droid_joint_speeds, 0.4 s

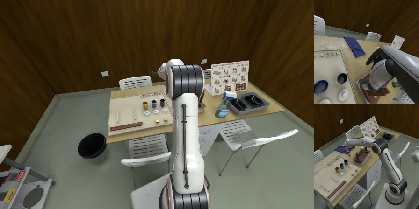R joints 20 32 88 -53 42 57, 712 -314 168, 1 -3 -100, 51 -86 3, 44, tips 21 22 176, 21 111 178, 9 62 105, -14 57 93, -30 55 85. Torso joints 473. Base. Head -24 43. Camera 17 122 794, 66 -29 -69, -40 -91 0

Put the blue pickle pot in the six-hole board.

[-0.39, 0.22, -0.12, -0.30, 0.43, 0.64, 0.68, 0.000, 0.000, 0.000, 0.000, 0.000, 0.000, 0.000, 0.000, 0.000, 0.000, 0.000, 0.000, 0.000, 0.000, 0.000, 0.000, 0.000, 0.000, 0.000, 0.00, 0.00]
